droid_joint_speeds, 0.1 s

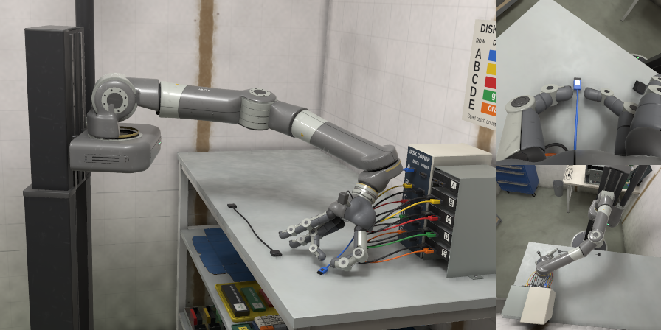R joints -12 92 -77 56 14 101 151, 624 -304 23, -47 -40 -79, -74 66 10, 17, tips 0 -21 158, 30 124 158, 0 19 160, -30 123 159. Torso joints 776. Base. Camera 432 -1663 613, 0 97 -26, 100 2 5

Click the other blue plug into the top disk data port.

[-0.20, -0.20, 0.11, 0.68, 0.53, -0.67, -0.20, 0.88, 0.000, 0.000, 0.000, 0.000, 0.000, 0.000, 0.000, 0.000, 0.000, 0.000, 0.000, 0.000, 0.000, 0.000, 0.000, 0.00]
